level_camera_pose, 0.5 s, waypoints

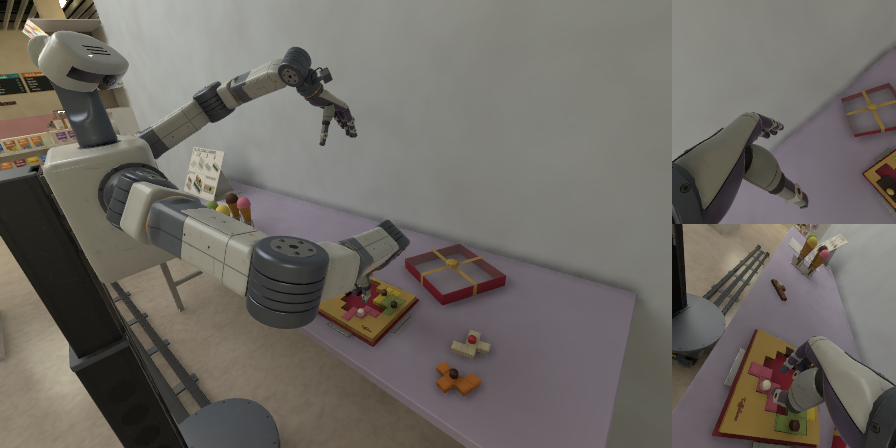R 4 535 677, 0 100 0, -57 0 82, 13, tips 15 27 124, 15 67 126, 6 44 71, -10 40 63, -22 40 57. L -12 178 955, 0 100 0, -78 0 -63, 96, tips 15 12 123, 21 -106 124, 4 -106 125, -13 -107 122, -28 -104 102. Base. Camera 622, -5 43 90, 99 11 0
R501634419500600500443500582013t500500500i500500500m500500500r500500500l500500500 L497545489500600500422500437096t500500500i500500500m500500500r500500500l500500500 B500500500

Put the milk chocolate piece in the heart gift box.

R501630419500600500443500582013t500499500m500500502r500500503l500499503
